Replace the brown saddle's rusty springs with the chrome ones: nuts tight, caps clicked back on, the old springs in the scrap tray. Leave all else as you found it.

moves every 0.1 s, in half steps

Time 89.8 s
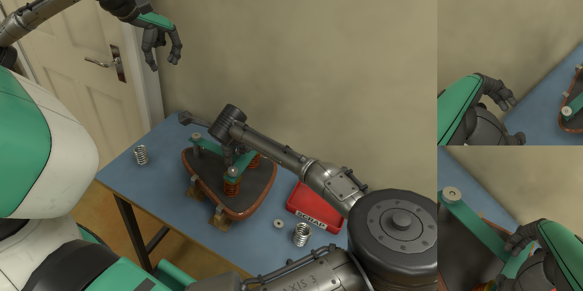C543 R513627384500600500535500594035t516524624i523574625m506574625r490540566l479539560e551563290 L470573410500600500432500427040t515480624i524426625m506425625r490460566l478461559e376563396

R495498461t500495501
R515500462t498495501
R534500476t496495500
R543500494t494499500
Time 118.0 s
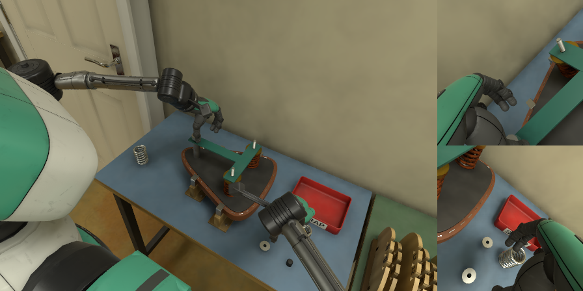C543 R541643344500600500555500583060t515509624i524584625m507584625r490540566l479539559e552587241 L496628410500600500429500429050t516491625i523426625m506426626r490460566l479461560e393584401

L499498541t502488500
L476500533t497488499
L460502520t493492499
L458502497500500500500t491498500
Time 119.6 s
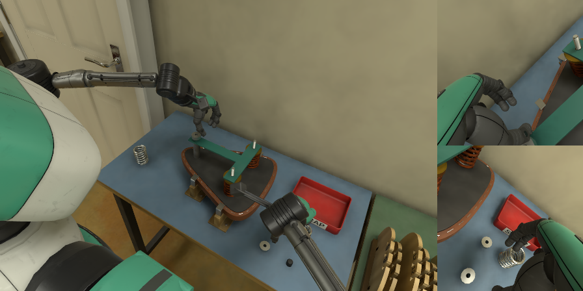C543 R542643344500600500555500583060t515509624i524584625m507584625r490540566l479539559e552587241 L494628416501600500430501428031t526471623i523426625m506426626r490460566l479461560e391584401

L459502484t488503501
L475502465t486510501
L496502457t487519503
L519502460t493524504
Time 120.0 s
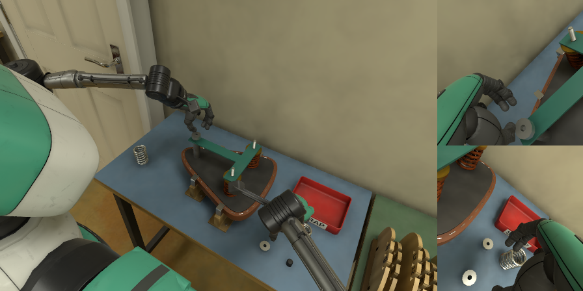C543 R541643344500600500555500584060t515509624i524584625m507584625r490540566l479539559e552587241 L490627412501600501430501428025t505466620i523426625m506426626r490460566l479461560e386585401

L534504472t501526505e537494501
L540508493t507522504
L536512516t513515503
L519514531t518507502
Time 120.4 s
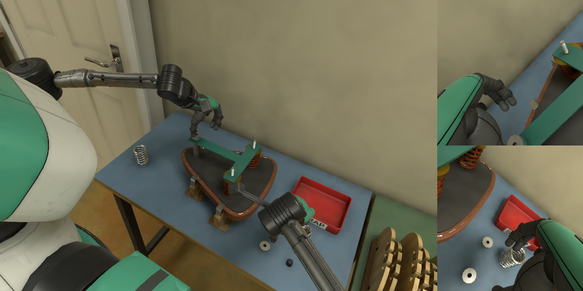C543 R541643344500600500555500583060t515509624i524584625m507584625r490540566l479539559e552587241 L497626412499600500430500429056t500497622i523426625m506426626r490460566l479461560e393583401

L499512537t521497502
L481512529t521488502
L470512516t516482501
L469514497t511478500
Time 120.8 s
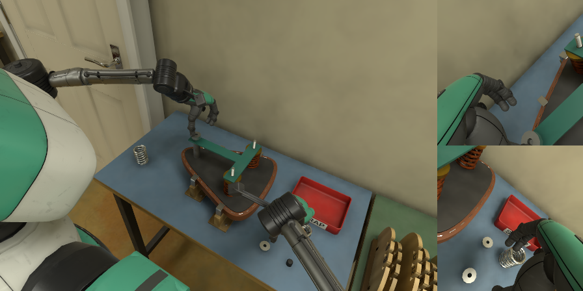C543 R541643343500600501555500583060t515509624i524584625m507584625r490540566l479539559e552587241 L492626416499600499430499429055t522496624i523426625m506426626r490460566l479461560e390584401

L471514481t505477500
L486514469t501479499
L504516466t499484499
L524516473t499490499e522498500
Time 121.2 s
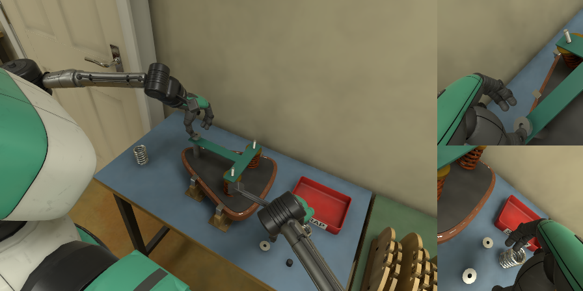C543 R540643344500600500555500583060t515509624i524584625m507584625r490540566l479539559e552587241 L490626410500600500430500429035t518476624i523426625m506426626r490460566l479461560e387584401

L537514485t501494500e532496500
L542514503t504495500
L538514521t507493500
L525516535t509488499
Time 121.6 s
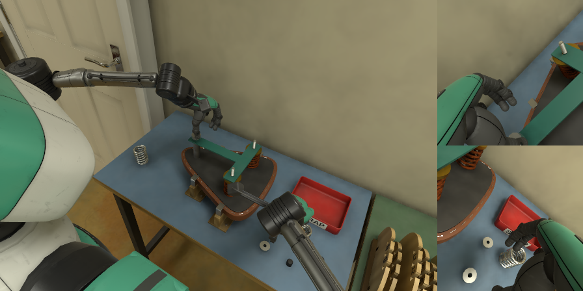C543 R541643343500600501555499583060t515509624i524584625m507584625r490540566l479539559e552587241 L496626411499600499430499429045t519485625i523426625m506426626r490460566l479461560e393583401

L504516543t506484498
L479508534t499492498
L463498515t496504500
L460496492t495508501
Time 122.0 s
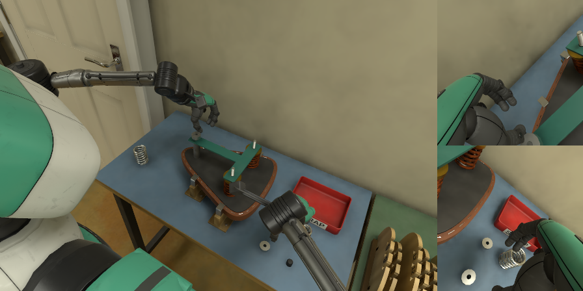C543 R541643344500600500555500583060t515509624i524584625m507584625r490540566l479539559e552587241 L492627417500600500430500429031t519472623i523426625m506426626r490460566l479461560e390585401

L469498476t495509501
L487502462t497512502
L504502455t500513502
L524500463t504511502e524492501
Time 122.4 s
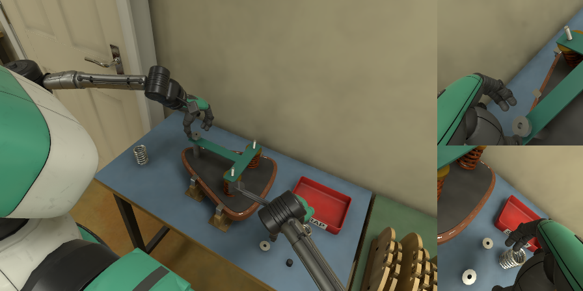C543 R541643344500600500555500583060t515509624i524584625m507584625r490540566l479539559e552587241 L490628410500600500430500429043t510483624i523426625m506426626r490460566l479461560e386585401

L538500481t507506501
L541500505t505501500
L533498524t504497500
L513500534t501495499
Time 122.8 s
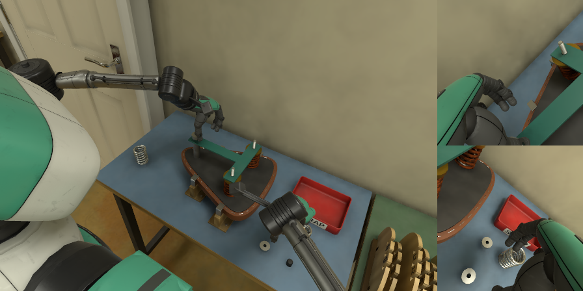C543 R541643344500600500555500583060t515509624i524584625m507584625r490540566l479539559e552587241 L497627411500600500430500429047t519488625i523426625m506426626r490460566l479461560e394584401

L494500539t499493499
L476500531t496493499
L462500519t491494499
L456502498t489499500
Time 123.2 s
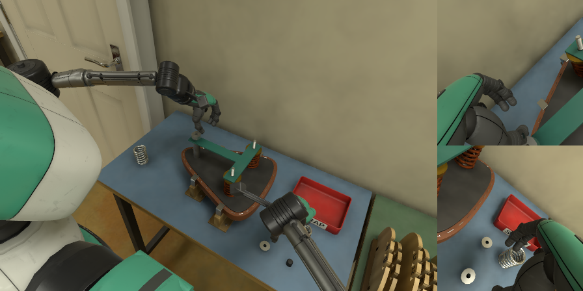C543 R541643344500600500555500583060t515509624i524584625m507584625r490540566l479539559e552587241 L493627416500600500430501428032t521472623i523426625m506426626r490460566l479461560e391584401

L462504479t488505501
L479504463t490512502
L495502455t495513502e496494500
L500500461t501509501
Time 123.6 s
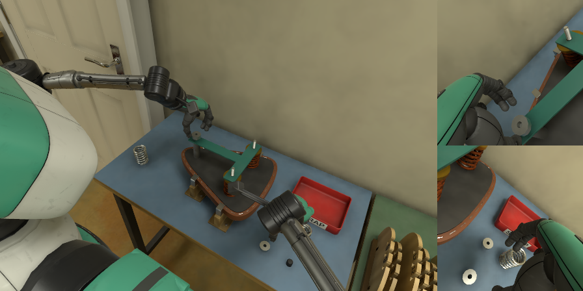C543 R541643344500600500555500584060t515509624i524584625m507584625r490540566l479539559e552587241 L489627410500600500430500429041t509482624i523426625m506426626r490460566l479461560e386584401

L494500474t503505501
L491502488t505500500
Lt505497500
hold
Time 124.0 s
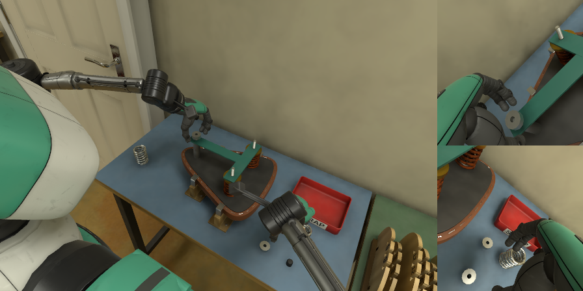C543 R541643344500600500555500583060t515509624i524584625m507584625r490540566l479539559e552587241 L488628407500600500430500429042t514483624i523426625m506426626r490460566l479461560e385584401

Lt502497500
hold
L504500505
L511498511
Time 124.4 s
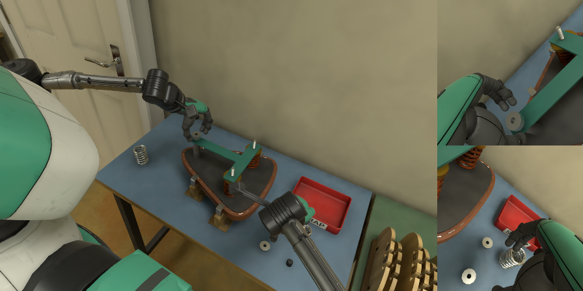C543 R541643344500600500555500583060t515509624i524584625m507584625r490540566l479539559e552587241 L489628408500600500430500429040t515481624i523426625m506426626r490460566l479461560e386584401

L526498507
L537498501
L538500509
L531500524
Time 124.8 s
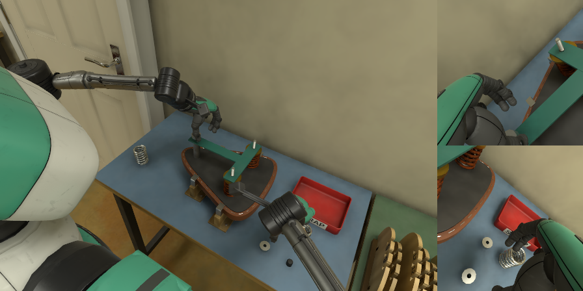C543 R541643344500600500555500583060t515509624i524584625m507584625r490540566l479539559e552587241 L496627409500600500430500429042t517483625i523426625m506426626r490460566l479461560e392584401

L515500537t498496500
L494500539t497497500
L473502530t495499500
L462502513e466496501
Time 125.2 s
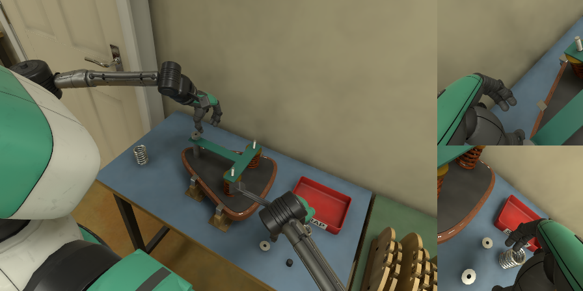C543 R541643344500600500555500583060t515509624i524584625m507584625r490540566l479539559e552587241 L494627417500600500430500429035t515476624i523426625m506426626r490460566l479461560e392585401

L462500491t497504500
L468500474
L486500465t501506500
L500500461t503505500
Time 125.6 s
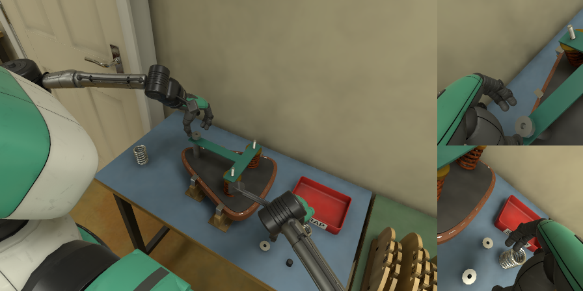C543 R541643344500600500555500583060t515509624i524584625m507584625r490540566l479539559e552587241 L489628411500600500430500429041t511482624i523426625m506426626r490460566l479461560e386584401

L500500468t504502500
L493500477t504500500
L491500488t502498500
hold
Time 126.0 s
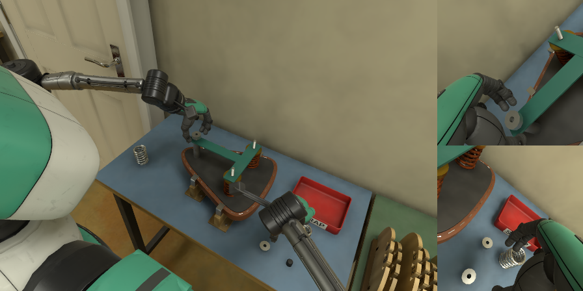C543 R541643344500600500555500583060t515509624i524584625m507584625r490540566l479539559e552587241 L488628407500600500430500429042t515482624i523426625m506426626r490460566l479461560e385584401

hold
hold
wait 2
Lt500496500i500504500m500505499
Lm500505499
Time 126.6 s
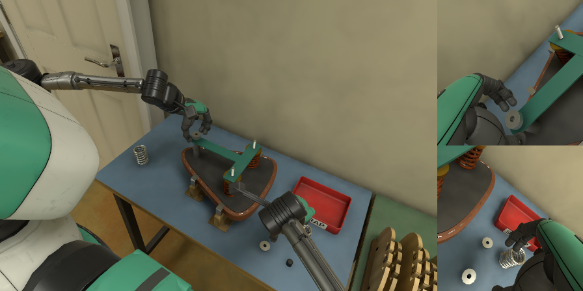C543 R541643344500600500555500583060t515509624i524584625m507584625r490540566l479539559e552587241 L488628407500600500430500429039t515481624i523426625m506426625r490460566l479461560e385584401

Lt500496500i500504500m500505500
Lt499496500i500504500m500504500
Li500504500m500504500
Lt500497500i500504500m500505500
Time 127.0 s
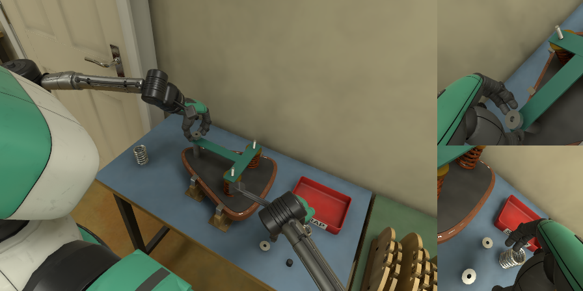C543 R541643344500600500555500583060t515509624i524584625m507584625r490540566l479539559e552587241 L488628407500600500430500429029t515476624i523432625m506433625r490460566l479461560e385584401

Lt500496500i500504500m500504500
Li500504500m500504500
Lt500496500i500504500m500499500
Lt500501500i500504500m500499500
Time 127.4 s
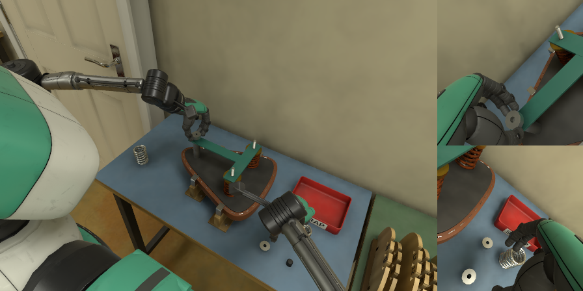C543 R541643344500600500555500583060t515509624i524584625m507584625r490540566l479539559e552587241 L488628407500600500430500429023t515473624i524436625m506435625r490460566l479461560e385584401

Lt500495499i500501500m500503499r500500499
Lt501489497i499504498m500506498r500500497l500500497
L500492500t501492498i499502499m500505499l501500497
L500478500t501491498i499503499m500504499r500500497
